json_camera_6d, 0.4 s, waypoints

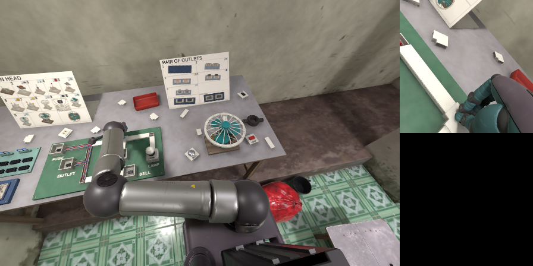R -436 26 874, -2 54 84, -54 -71 45, 0, tips 14 47 122, 23 46 123, 5 47 123, -10 41 58, -22 41 53. Base. Camera 1608, 0 -55 -83
{"arm": {"position": [-0.436, 0.026, 0.874], "rotation": [-0.843, 0.445, -0.301, -0.537, -0.714, 0.449], "gripper": 0.000, "thumb": [0.014, 0.047, 0.122], "index": [0.023, 0.046, 0.123], "middle": [0.005, 0.047, 0.123], "ring": [-0.010, 0.041, 0.058], "little": [-0.022, 0.041, 0.053]}, "base": [0.000, 0.000, 0.000]}

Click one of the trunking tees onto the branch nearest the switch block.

{"arm": {"position": [-0.433, 0.032, 0.875], "rotation": [-0.842, 0.450, -0.297, -0.539, -0.701, 0.467], "gripper": 0.000, "thumb": [0.019, 0.071, 0.109], "index": [0.020, 0.036, 0.118], "middle": [0.004, 0.037, 0.116], "ring": [-0.011, 0.043, 0.057], "little": [-0.021, 0.041, 0.053]}, "base": [0.000, -0.001, 0.000]}
